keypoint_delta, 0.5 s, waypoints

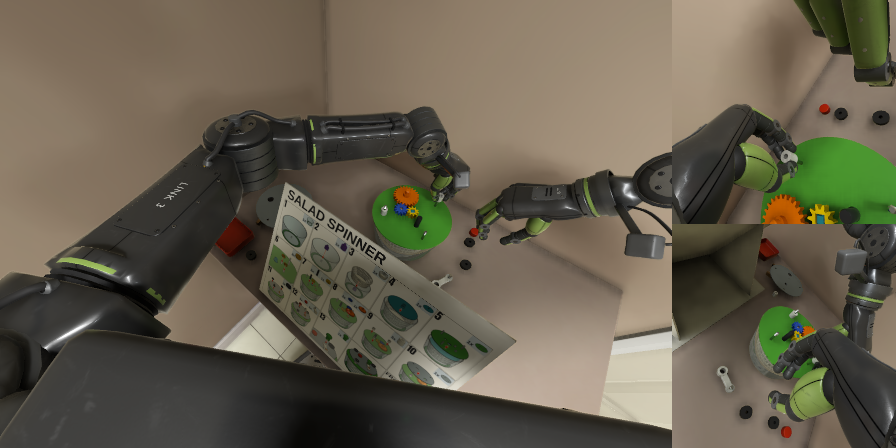R 310 411 248, -1 100 0, -87 0 50, 21, tips 15 29 125, 24 65 126, 7 65 125, -10 40 66, -21 40 59. L 251 459 390, 1 100 0, -93 1 -37, 7, tips 16 -36 124, 24 -58 125, 7 -58 125, -10 -43 56, -22 -42 50. Base. Head 9 56. Camera 604, 0 83 56, 100 0 0

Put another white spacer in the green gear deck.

R500500500504500498496500503t500499500i500500500m500500500r500500500l500500500 L500522500506499503493499498t502489496i498506498m500505498r500500500l501501501 B500500500
